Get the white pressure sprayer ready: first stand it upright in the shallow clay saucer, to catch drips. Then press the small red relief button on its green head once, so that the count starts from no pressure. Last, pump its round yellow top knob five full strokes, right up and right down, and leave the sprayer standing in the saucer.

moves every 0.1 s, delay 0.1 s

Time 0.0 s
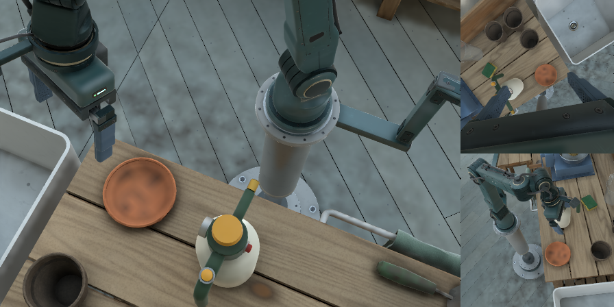C569 R452652314481596478428502570110

hold
R503502496499502499500
R508506489497505497500
R517512480495509494500
R525517472494512492500
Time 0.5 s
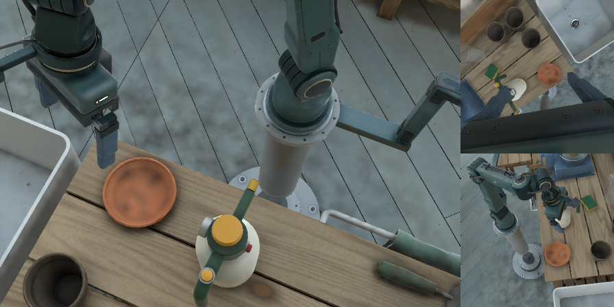C569 R454653312483596477431505573110

R532522467494515491500
R537526466494517492500
R540528468495518493500
R542529471496517494500
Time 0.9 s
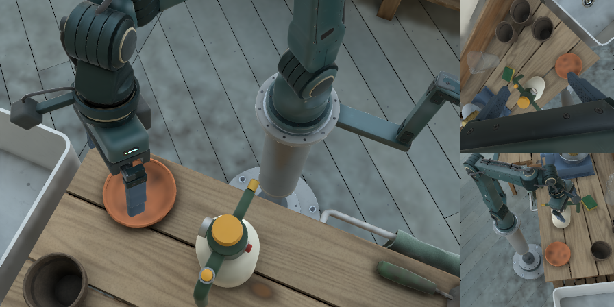C569 R467662299488595472449518584110

R544531475498516496500
R546533479499516498500
R546534485501515501500
R544534490502513504500
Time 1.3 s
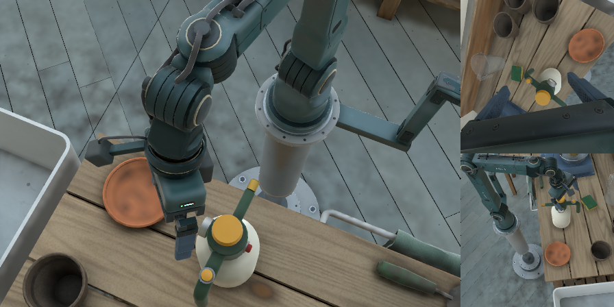C569 R484675290487595473470522593110

R541533496503511508500
R537529501503509511500
R534526505503507513500
R530523507503505515500
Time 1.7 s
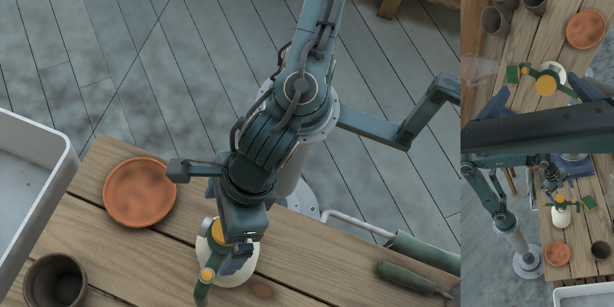C569 R500687288472594479481516597110

R526519509502504518500
R521514510502502520500
R517508509501500520500
R513504508501498520500
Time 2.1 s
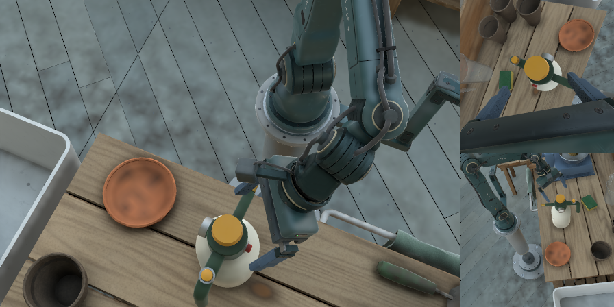C569 R510694292450585483482509598110

R511501507500497521500
R509498505500497521500
R508496504500497519500
R506496503500497515500
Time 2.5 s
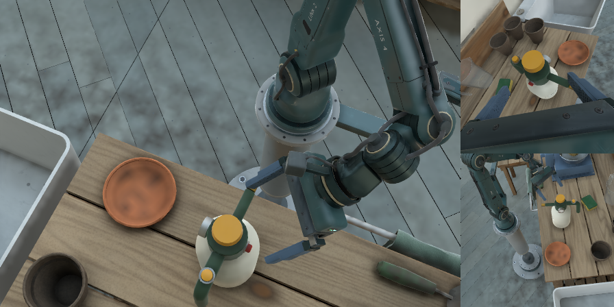C569 R514694294429568481477504597110

R504497502500497511500
R502498501500498507500
hold
hold
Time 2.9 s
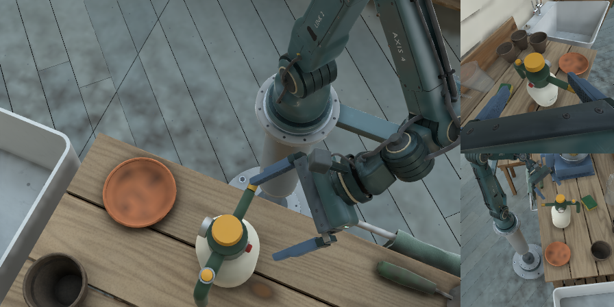C569 R515693295421557478473500596110

hold
R494505498
R488511496500500499494
R479518494
R474521493500500500486
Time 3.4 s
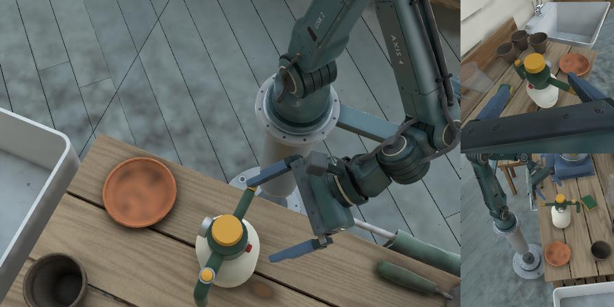C569 R513695294421557478473500596110

R473522493
R476519493500500500480
R481515495
R485511496
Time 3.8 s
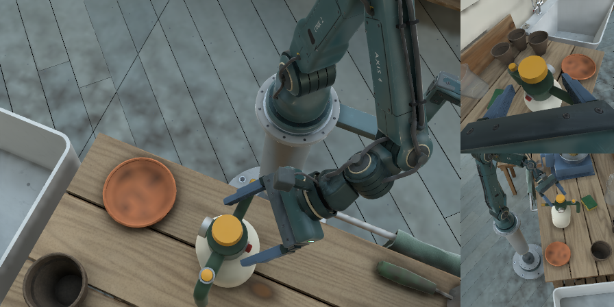C569 R503703291421557478473500596090

R492506497
hold
R500500500
R500500500500500500460
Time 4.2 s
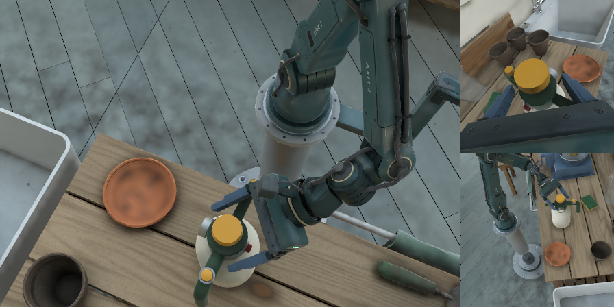C569 R499706290421557478473500596090

R500500500500500500460
R500500500500500500460
R500500500500500500460
R500500500500500500460
R500500500500500500490
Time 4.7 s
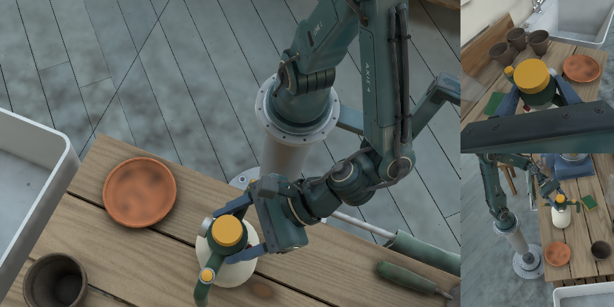C569 R499706290421557478473500596065

R500500500500500500490
R500500500500500500490
hold
hold
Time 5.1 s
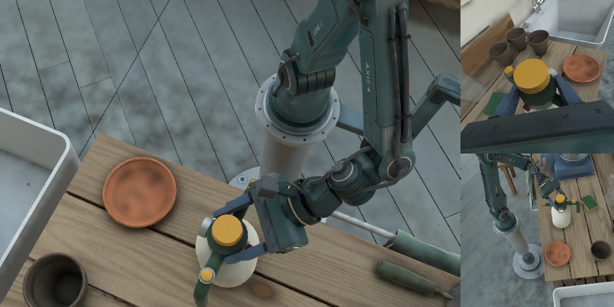C569 R499706290421557478473500596065

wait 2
R500490500
R497479502
R486469510500504500500
R475467519499508501500
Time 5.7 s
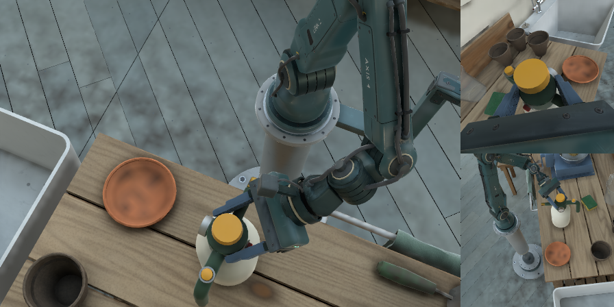C569 R499703291422558479473499596065

R463476528499512501500
R456489533499514501500
R453497536499516501500
R453499537500516501500
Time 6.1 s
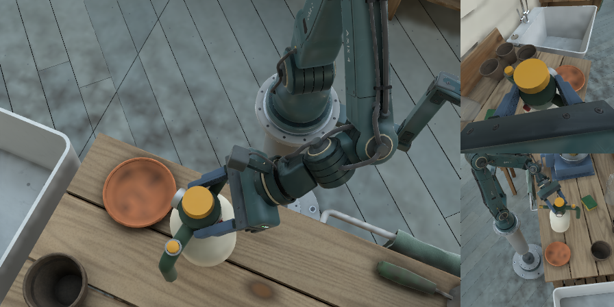C569 R486694300419558489487500599065

R453499537500516501500
R453499536500515501500
R455498535499515501500
R458499532500514500500
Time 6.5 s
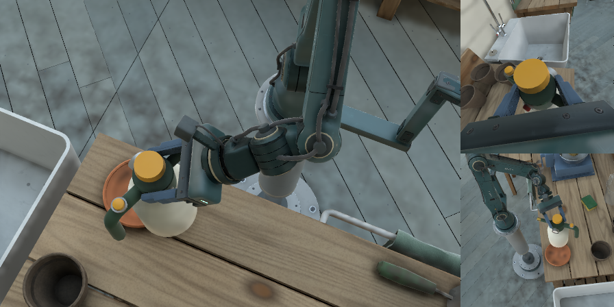C569 R468694314419558507508500600065

R469503524500511500500
R481507514500507501500
R492506506
hold
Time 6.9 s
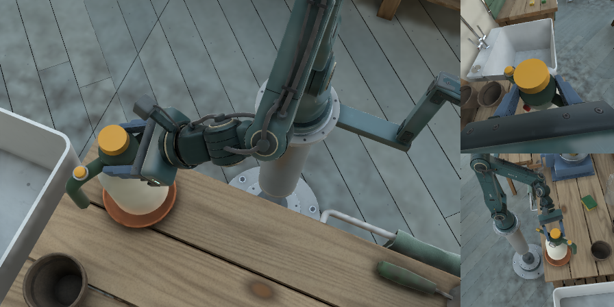C569 R455696324421558519523500597065

hold
hold
hold
R500508499
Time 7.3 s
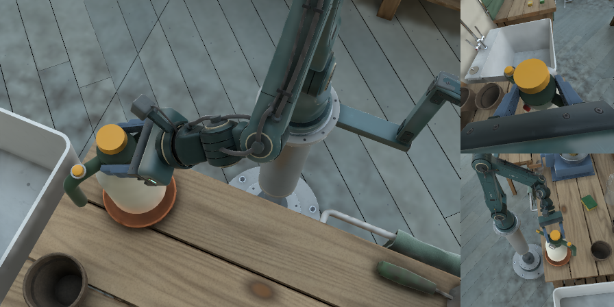C569 R454697325421558520524500597065

R500517499
R500521500
R501516501
R501508500
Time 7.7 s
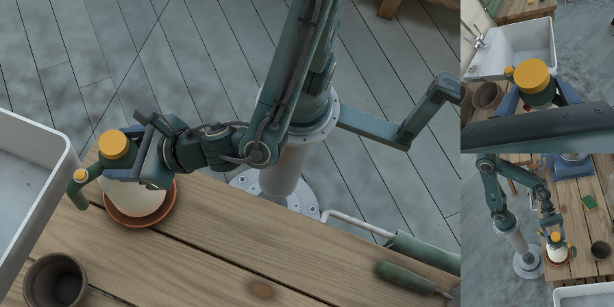C569 R454702325420557520524500597065

R501502500
hold
hold
R500499500
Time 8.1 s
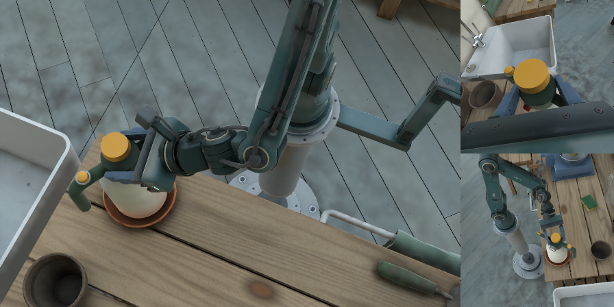C569 R454704325420557520524500597065

hold
hold
hold
hold
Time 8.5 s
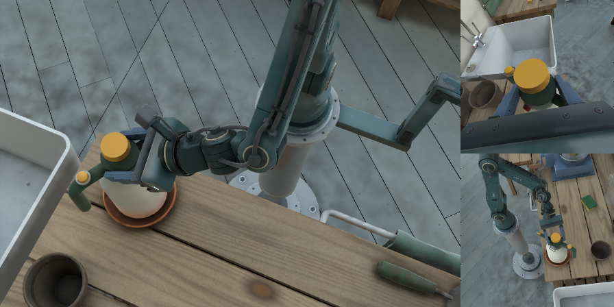C569 R454704325420557520524500597065

hold
hold
hold
R500500500500500500540
R500500500500500500540
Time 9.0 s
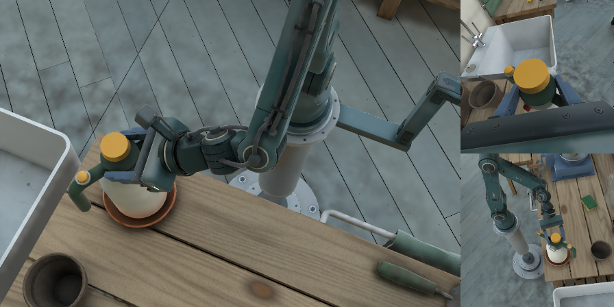C569 R454704325420557520524500597065

R500500500500500500540
R500500500500500500540
R500500500500500500540
R500500500500500500522
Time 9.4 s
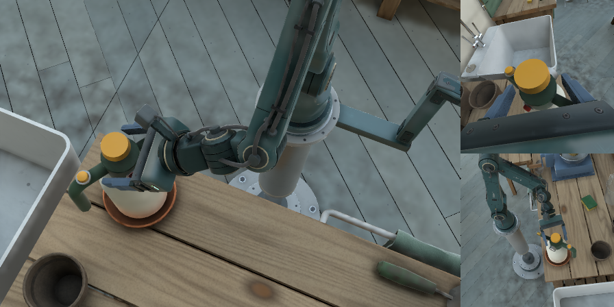C569 R454704325420557520524500597099

hold
hold
R500501500500499500500
R501502500500496498500
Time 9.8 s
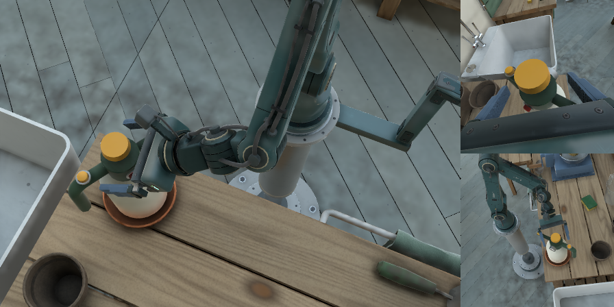C569 R454704325420557520524500597110

R501503500500493496500
R501504500499489494500
R501504501499485493500
R502504501499483492500
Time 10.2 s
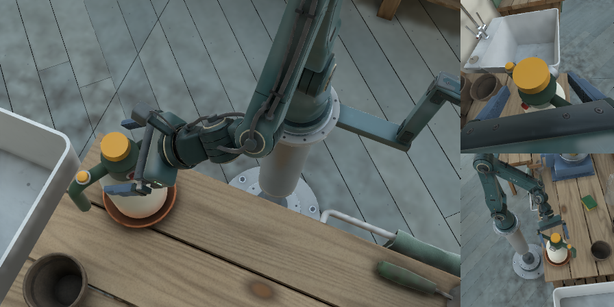C569 R454705325422562511513500599110

R503503501500482492500
R503504501500482492500
R503503501500482492500
R503503501501483492500
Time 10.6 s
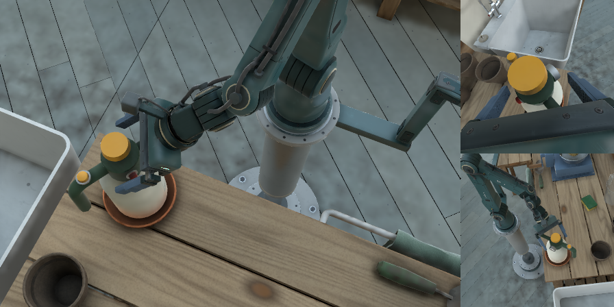C569 R455707325429570492489500599110

R503503501501484493495
R503502501501487494500
R502502501501491496500
R501500500501495498500
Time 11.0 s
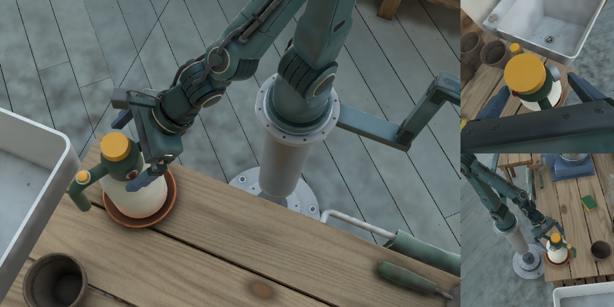C569 R456708326438576480470500595107

hold
R500500500
R500500500500500500474
hold
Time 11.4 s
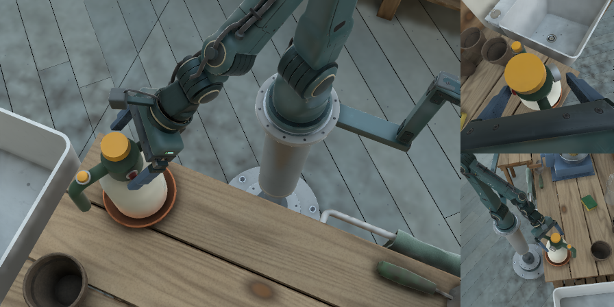C569 R456708326439577479467500594095

hold
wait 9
R500500500500500500525
hold
hold
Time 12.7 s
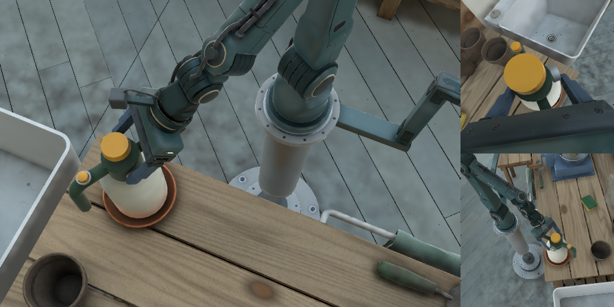C569 R456708326439577479467500594085

hold
hold
hold
hold
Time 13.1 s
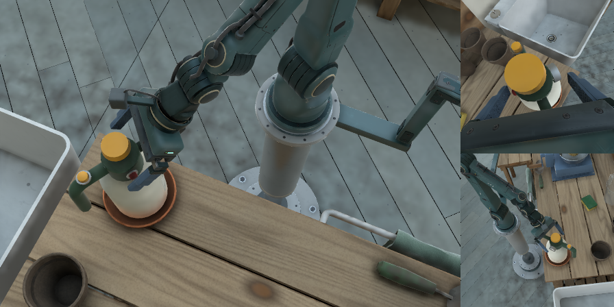C569 R456708326439577479467500594110

R498496499499501503500
R497491498498502505500
R495484497497504509500
R494480496496505511500
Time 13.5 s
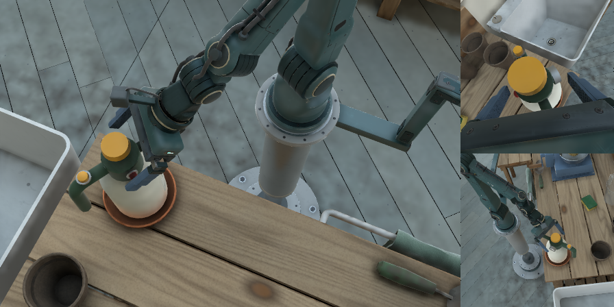C569 R455705325436574479469500595110

R493478496496506513500
R493478496497505512460
R495483497498504510460
R496488498498503507460
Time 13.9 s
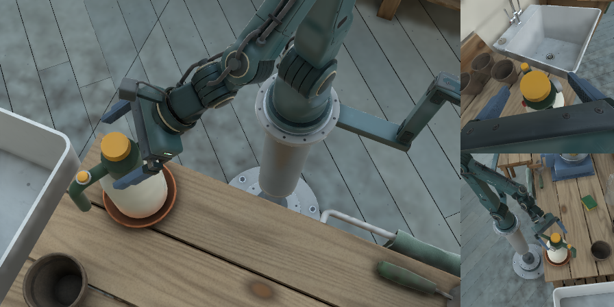C569 R453697324423561480475500597110

hold
R499498500500500501472
hold
R500500500500500500460
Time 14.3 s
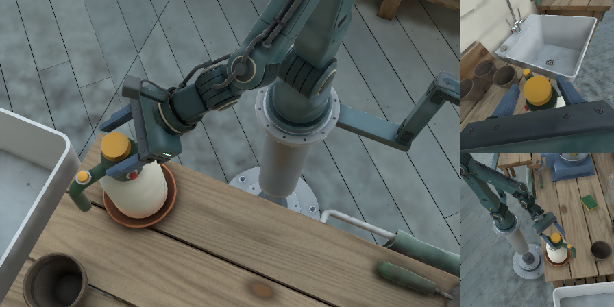C569 R452695324420557481477500597070

R500500500500500500460
R500500500500500500460
R500500500500500500460
R500500500500500500490
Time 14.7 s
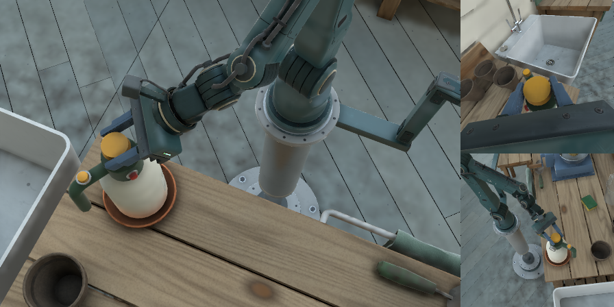C569 R452695324420557481477500597047

R500500500500500500490
R500500500500500500490
hold
hold
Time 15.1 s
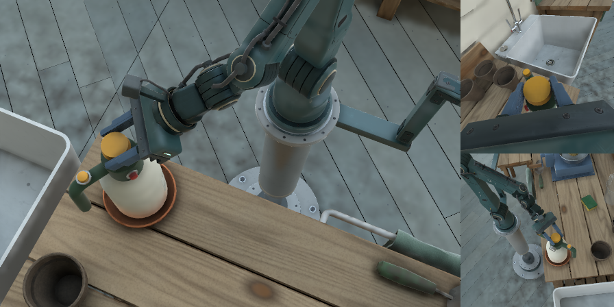C569 R452695324420557481477500597046

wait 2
R500481500
R500462500
R500447500
R500450500
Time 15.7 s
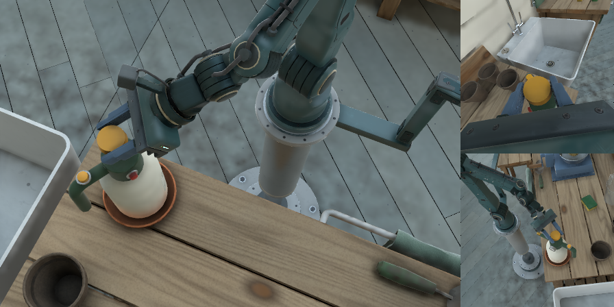C569 R452686324421558481477500597047

R500466500
R500489500
R500517500
R500538500
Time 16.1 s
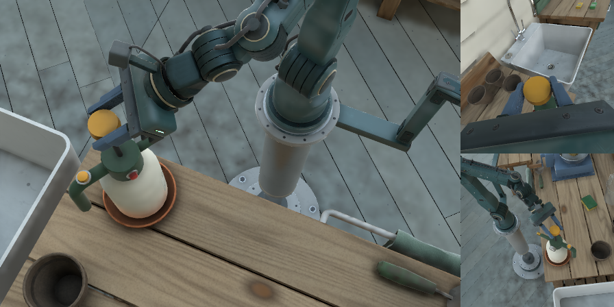C569 R452675324420557481477500597047

R500552499
R500552500
R501534500
R500512500
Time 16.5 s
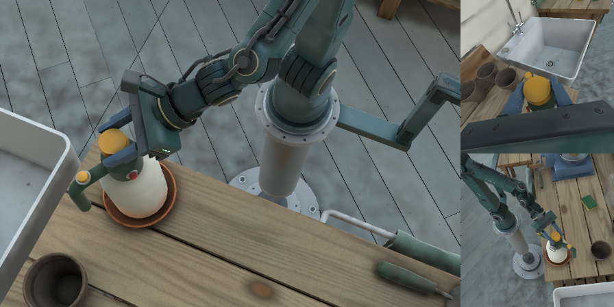C569 R452694324420557481477500597047

R500483500
R500461500
R500447500
R500449500
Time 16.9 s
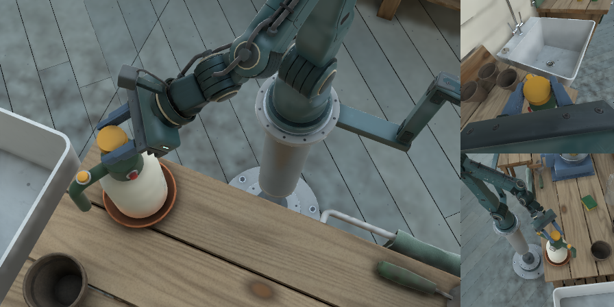C569 R452686324421558481477500597047

R500467500
R500489500
R499517499
R500538499
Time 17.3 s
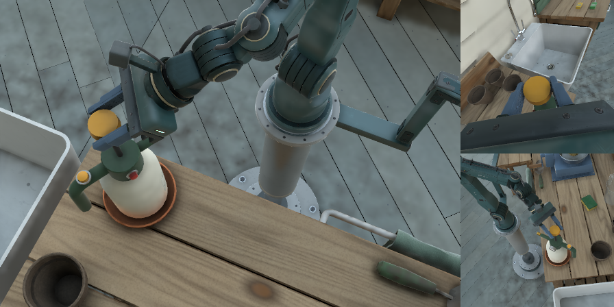C569 R452675324420557481477500597047

R500552500
R501552500
R500536500
R500513500
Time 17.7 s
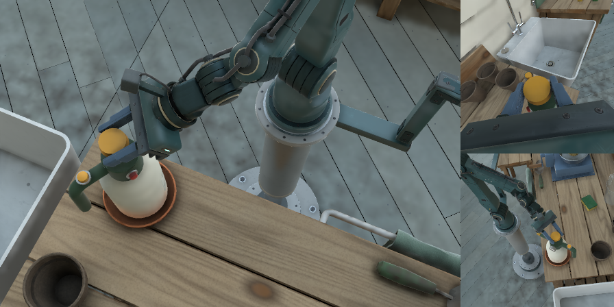C569 R452693324420557481477500597047

R500483500
R500461500
R499448500
R499450500
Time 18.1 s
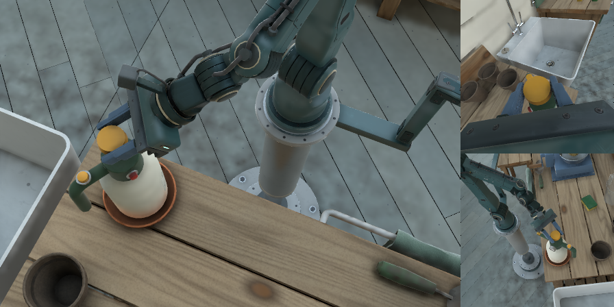C569 R452686324421558481477500597047

R500466500
hold
hold
hold
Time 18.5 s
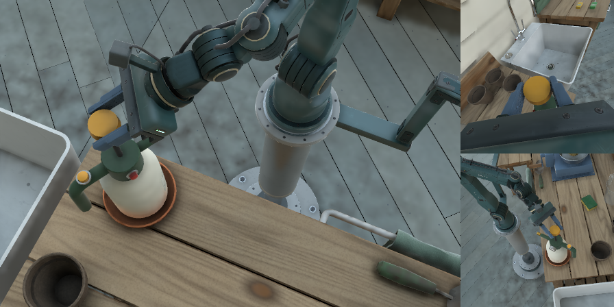C569 R452675324421558481477500597046

hold
R499519500
R499539500
R500554500
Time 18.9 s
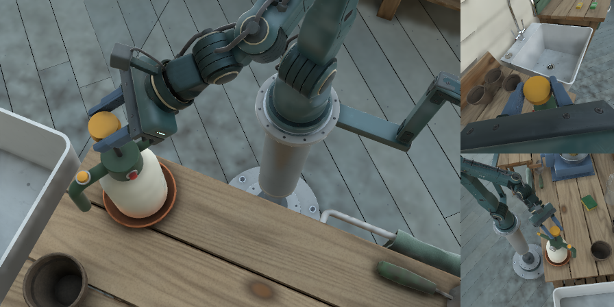C569 R452679324420557481477500597047

R501553500
R501537500
R501515500
R500485500
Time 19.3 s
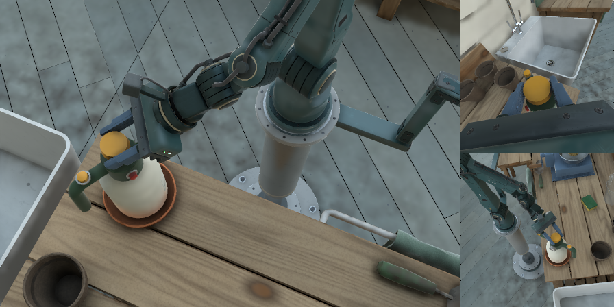C569 R452695324420557481477500597046

R500462500
R499448500
R500450500
R500467500
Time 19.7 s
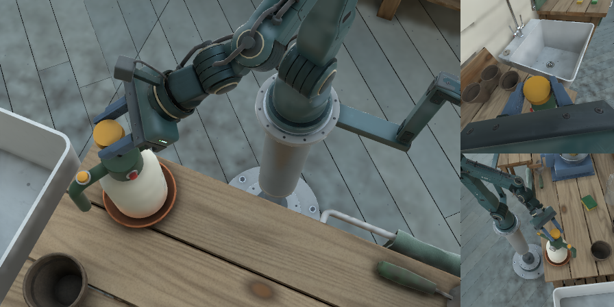C569 R452681324421558481477500597047

R500489500
R499518500
R499539499
R500552500
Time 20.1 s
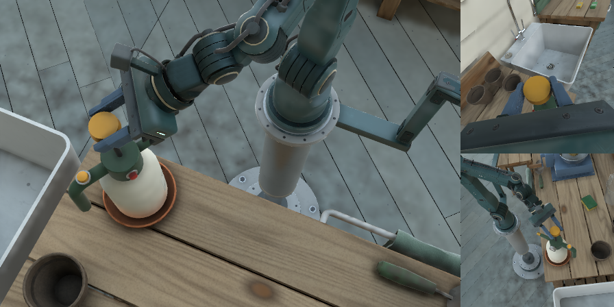C569 R452679324420557481477500597047

R501554500
R501538500
R500516500
R500485500
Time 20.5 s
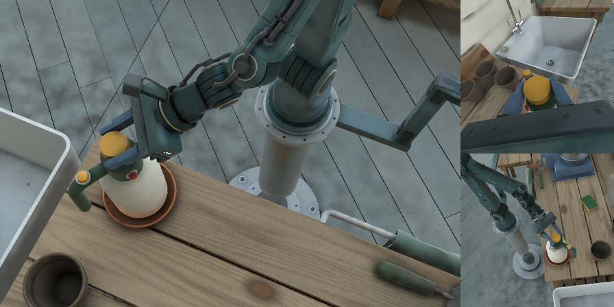C569 R452695324420557481477500597046

R500462500
R500449500
R500450500
R500468500
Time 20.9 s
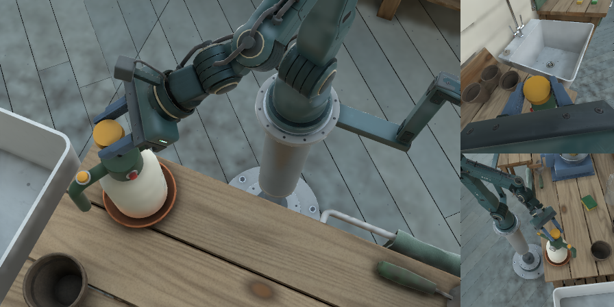C569 R452681324421558481477500597047

R499489500
R499517500
R499538500
R500553500
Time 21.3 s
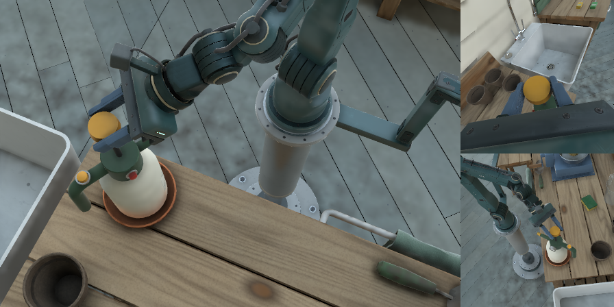C569 R452678324420557481477500597047

R501554500
R501539500
hold
hold
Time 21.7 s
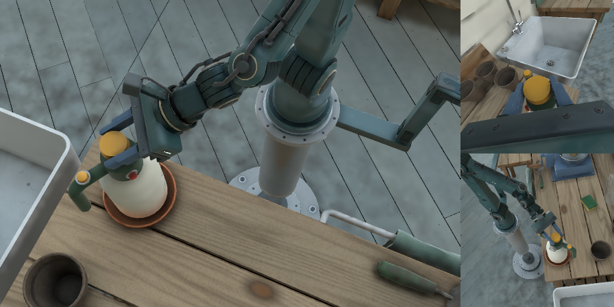C569 R452695324420557481477500597046

R500502500
hold
R500500500500500500500
hold
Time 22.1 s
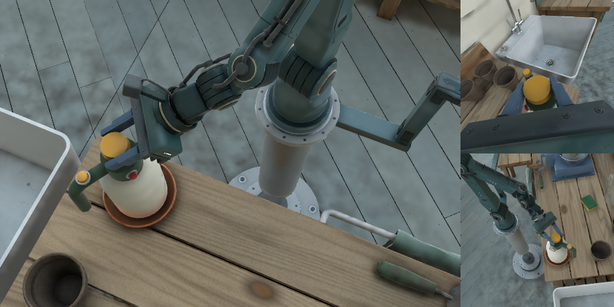C569 R452695324420557481477500597046

hold
hold
hold
hold
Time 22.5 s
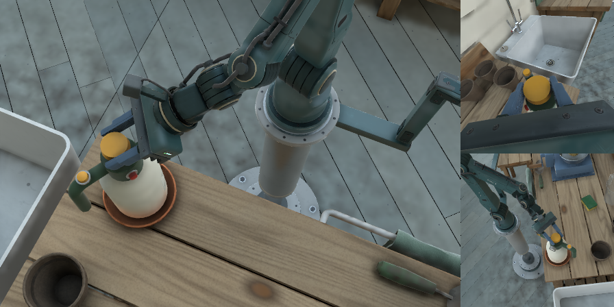C569 R452695324420557481477500597046

hold
hold
R500500500500500500515
hold
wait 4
